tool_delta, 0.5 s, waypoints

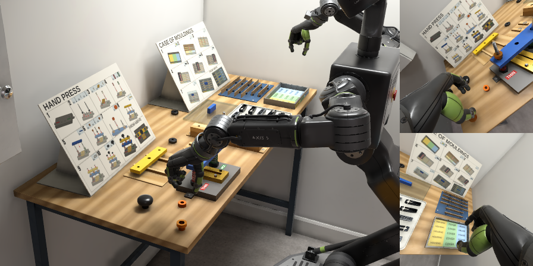R 409 596 2026, -1 100 -1, -69 0 72, 27, tips 15 18 125, 15 75 126, 7 44 74, -10 40 66, -21 39 60. L -20 723 1182, 0 100 1, 84 0 -54, 42, tips 15 -18 124, 24 -75 126, 7 -75 126, -10 -40 66, -21 -40 59. Base. Camera 828, 1 43 90, 100 -2 0

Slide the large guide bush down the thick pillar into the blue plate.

R500501500500500500501t501500500i500500500m499500499r500500499l501500499 L453520555501498516501t500501500i500500500m500500500r500500500l500500500 B501500500
